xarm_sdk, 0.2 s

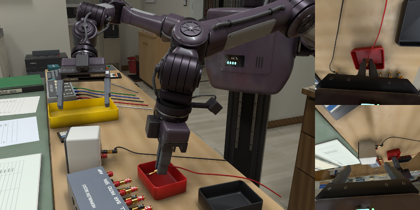R 562 -323 138, 60 38 -71, -53 85 0, 102. L 618 -87 46, -3 -18 -98, 81 57 -13, 8. Camera 1117 129 368, -86 -39 -32, -41 91 0
right.set_servo_cartesian([561.9, -322.8, 138.4, 179.8, 44.9, -148.1])
right.set_gripper_position(787)
left.set_servo_cartesian([618.4, -87.4, 45.9, -172.5, 7.7, 126.3])
left.set_gripper_position(59)

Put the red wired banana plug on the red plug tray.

right.set_servo_cartesian([562.0, -322.8, 138.3, 179.8, 45.0, -148.1])
left.set_servo_cartesian([618.6, -87.4, 30.0, -172.5, 7.6, 126.3])
left.set_gripper_position(0)
